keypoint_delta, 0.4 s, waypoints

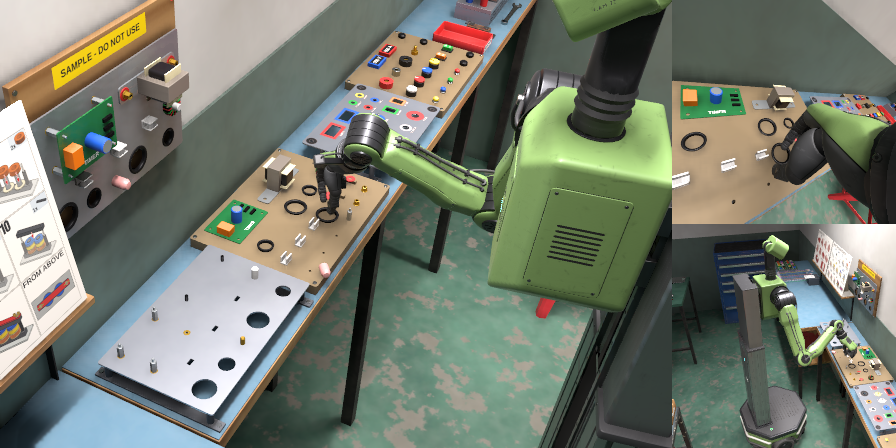R 59 946 1221, -2 100 -8, -33 7 94, 14, tips 15 26 124, 15 67 125, 6 44 74, -10 40 66. Base. Camera 1011, 5 63 77, 100 -8 0

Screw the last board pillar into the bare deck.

R549512528498502512508498524t500500500i499500500m500500500r500500500 B500500500
